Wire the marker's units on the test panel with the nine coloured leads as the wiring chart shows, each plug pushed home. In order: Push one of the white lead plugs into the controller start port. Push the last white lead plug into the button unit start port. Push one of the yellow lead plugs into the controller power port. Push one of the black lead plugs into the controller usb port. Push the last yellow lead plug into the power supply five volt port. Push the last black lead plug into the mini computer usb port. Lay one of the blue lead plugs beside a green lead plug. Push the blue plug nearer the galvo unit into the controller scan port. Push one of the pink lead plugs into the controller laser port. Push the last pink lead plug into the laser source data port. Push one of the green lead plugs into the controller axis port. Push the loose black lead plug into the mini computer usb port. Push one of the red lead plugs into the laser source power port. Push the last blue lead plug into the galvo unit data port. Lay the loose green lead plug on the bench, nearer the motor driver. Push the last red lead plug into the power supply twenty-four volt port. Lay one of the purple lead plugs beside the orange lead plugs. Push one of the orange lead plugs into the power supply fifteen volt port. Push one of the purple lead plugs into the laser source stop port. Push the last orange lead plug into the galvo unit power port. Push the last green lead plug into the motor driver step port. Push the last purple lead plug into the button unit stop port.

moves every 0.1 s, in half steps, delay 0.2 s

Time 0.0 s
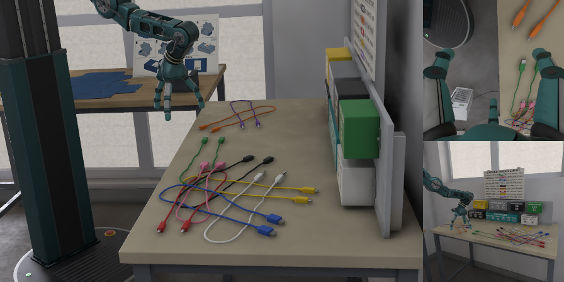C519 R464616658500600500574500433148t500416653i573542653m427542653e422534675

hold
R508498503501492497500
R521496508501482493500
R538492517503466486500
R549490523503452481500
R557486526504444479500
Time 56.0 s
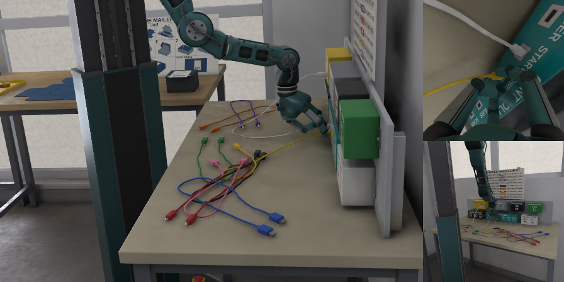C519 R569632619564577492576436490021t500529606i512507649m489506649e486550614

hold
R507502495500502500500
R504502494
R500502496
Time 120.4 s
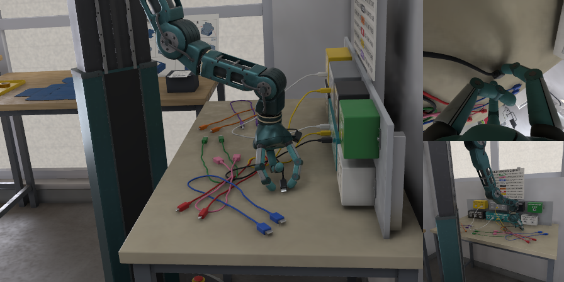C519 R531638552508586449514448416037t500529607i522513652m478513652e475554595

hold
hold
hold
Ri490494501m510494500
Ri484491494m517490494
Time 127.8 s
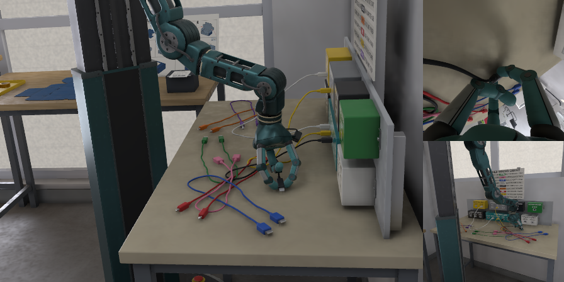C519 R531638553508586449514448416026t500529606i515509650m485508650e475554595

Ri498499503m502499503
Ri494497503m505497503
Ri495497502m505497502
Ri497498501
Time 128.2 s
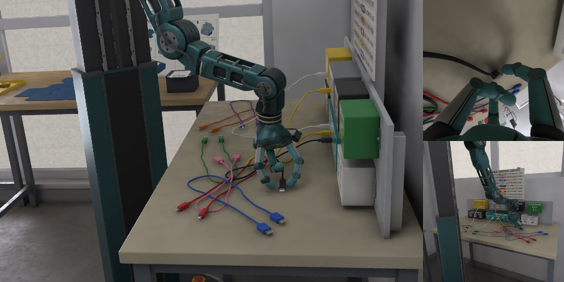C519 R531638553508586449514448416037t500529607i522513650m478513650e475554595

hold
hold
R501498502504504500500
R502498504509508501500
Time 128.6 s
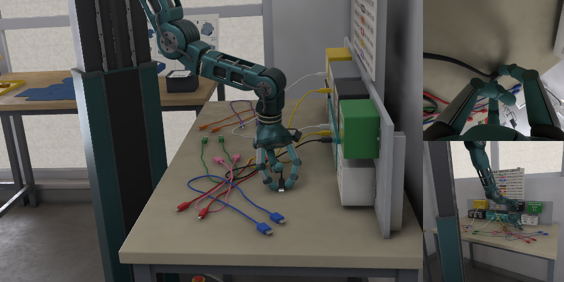C519 R531638553508586449514448416030t500529607i518510652m483510652e475554595

R504496505511512500500
R505496507513516501500
R504496505513514501500
R503498503511510500500
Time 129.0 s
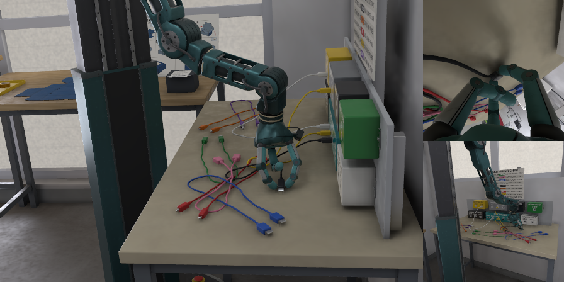C519 R532638554505589454509454412030t500529607i518510652m483510652e477552593

R501498502506506499500
R501498502503504501500
hold
hold
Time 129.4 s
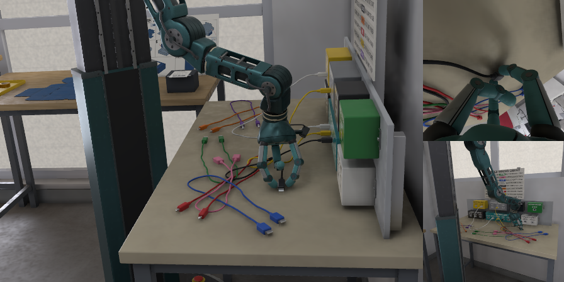C519 R532638555502591460503459409030t500529607i517510652m483510652e479551592

hold
hold
hold
Ri486492495m515491494
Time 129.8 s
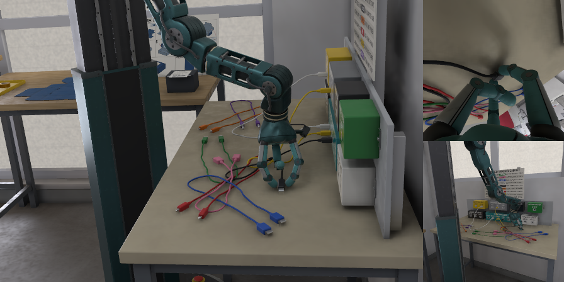C519 R532637555501591460502460409030t500529607i517510652m483510652e479551592

Ri483490491m517490491
Ri482490490m518490490
Ri482489488m518489488
hold
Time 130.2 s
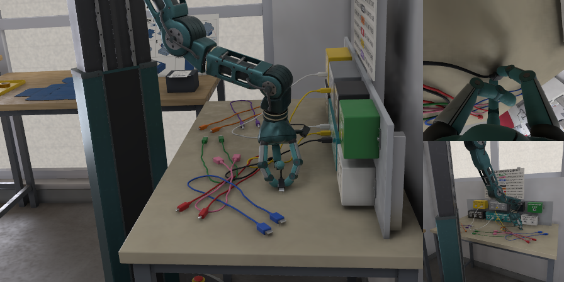C519 R532637555501591460502460409024t500529607i514508651m487508651e479551592

hold
hold
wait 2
R500482500497500499500
R499464503493496499500
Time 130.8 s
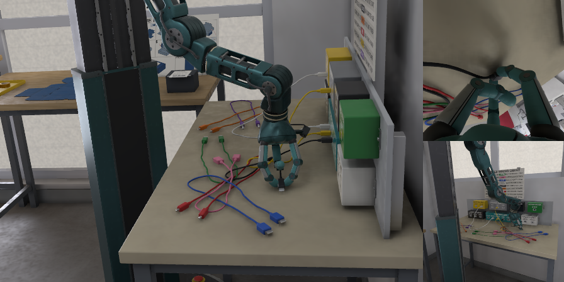C519 R532638555501591460502460409024t500529607i513508651m487508651e479551592

R496458510476486499500
R494462516462476497500
R497460523463464494500
R503456527473452494500
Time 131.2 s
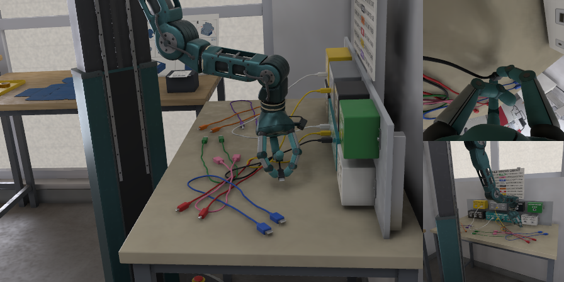C519 R532631556505586450508449414024t500529607i513508651m487508651e474554596

R509454527485446495500
R514456527493444499500
R515456526496442500500
R516456528498440501500
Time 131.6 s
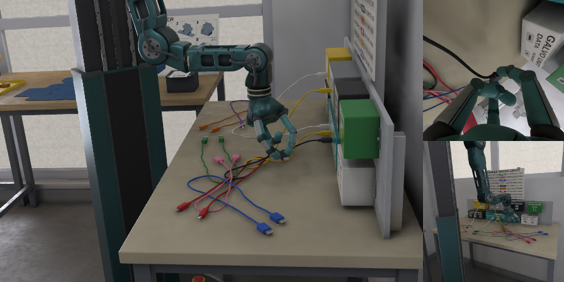C519 R534620562532576443536435433024t500529607i513508651m487508651e460559605

R517458525497442499500
R520458526497442499500
R524458525497442499500
R529458522498440496500
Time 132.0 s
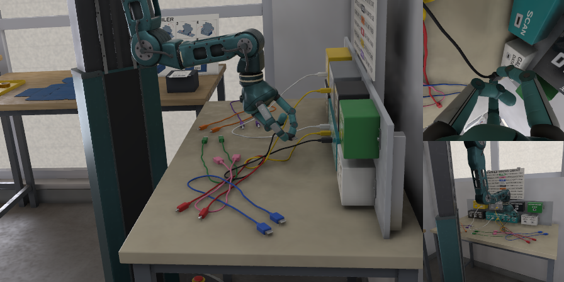C519 R538611568553575460560434455024t500529607i513508651m487508651e456559606

R545460518498442496500
R558464514498446496500
R563480506499464498500
R558496499500484500500
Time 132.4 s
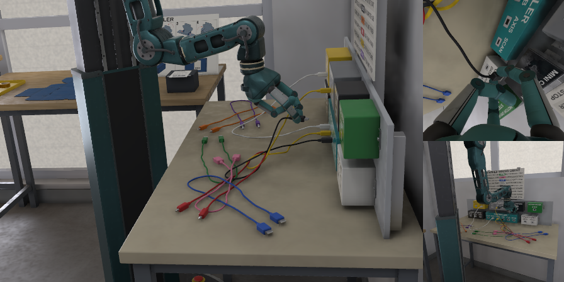C519 R547602573567573485571432484024t500529607i513508651m487508651e461558604

R542502497
R523500497
R508500499
R502500499499500498500
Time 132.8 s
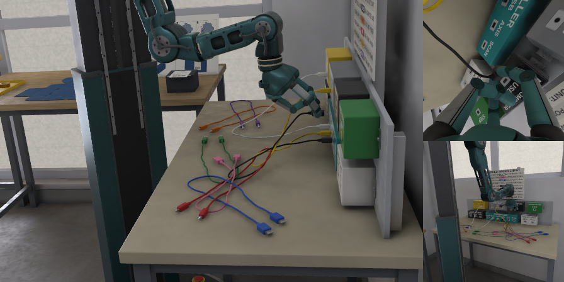C519 R556602573567573490572432489024t500529607i513508651m487508651e469556601

hold
hold
hold
hold
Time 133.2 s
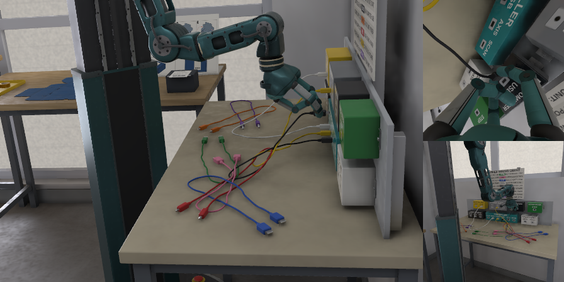C519 R557602573568573490572431490024t500529607i513508651m487508651e469556601

hold
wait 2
R499498498
R502496495
R503496492501500502500
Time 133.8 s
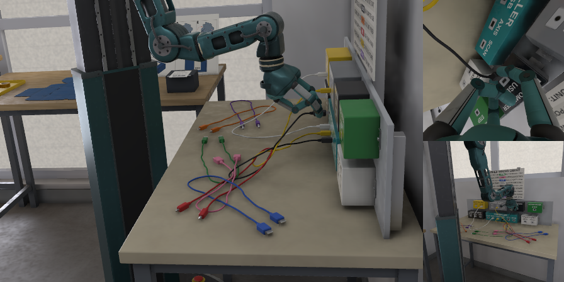C519 R557602573568573490572431490024t500529607i513508651m487508651e469556601

R503496492
R502496490
R502494490
R502494490501498502500
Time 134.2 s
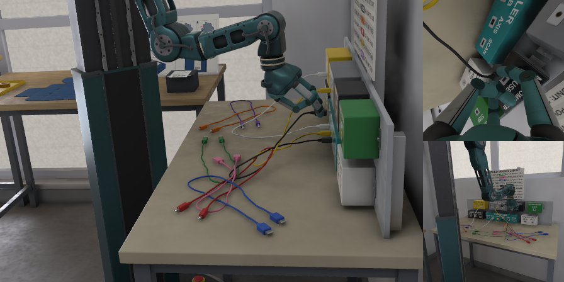C519 R557601571567573490573432489024t500529607i513508651m487508651e471556600

R503494492
R505496491
R506500493
R508500494
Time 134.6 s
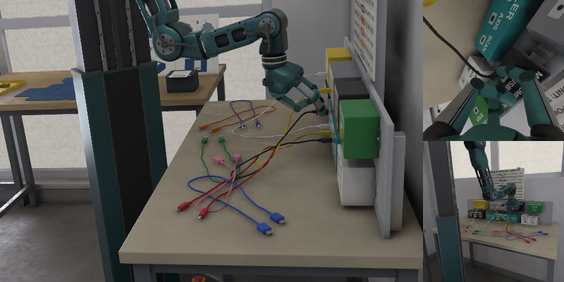C519 R558600569567574491573433490024t500529607i513508651m487508651e472555599

R509500496
R509498496
R510500498
R510500498
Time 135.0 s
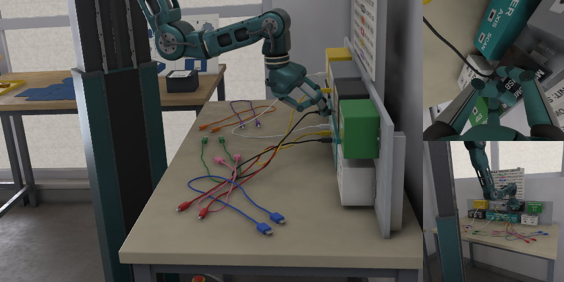C519 R560600568567574491573433490024t500529607i513508651m487508651e474554598

R514498496
R518498497
R520498496
R524498494
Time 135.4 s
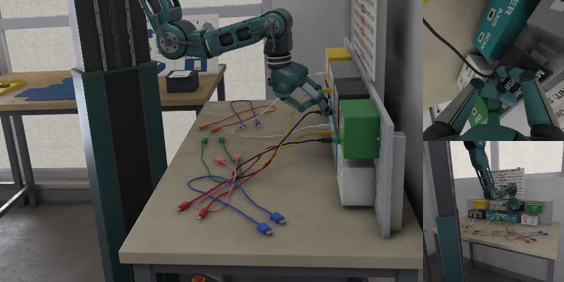C519 R560600568566574491574433489023t500529607i514508651m487507650e475554597

R528498495
R530498494t500500499
R524500496
R526498495499500498500
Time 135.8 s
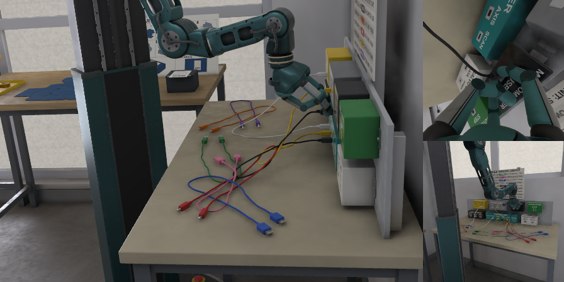C519 R562600568566574491574433489023t500529607i514508651m488507650e477553597

R529500496t500500501
R504502500500500500500
R500502500
hold
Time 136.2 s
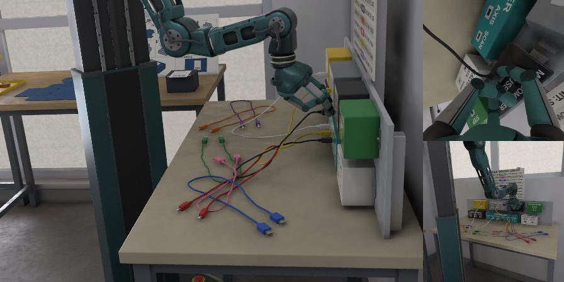C519 R563600568566574490574433489023t500529606i514508650m488507650e478553597

hold
hold
hold
R500498500499500498500
